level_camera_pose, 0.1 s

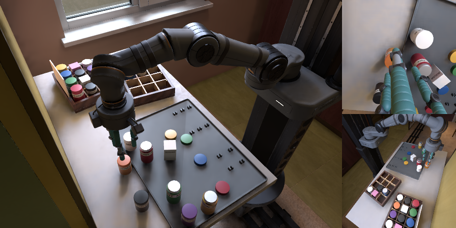R -140 673 507, 1 100 1, 1 -1 100, 55. Camera 779, 1 72 70, 100 -2 0
R465668377501600501501499600055

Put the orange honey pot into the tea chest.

R465672373500600500501500600055
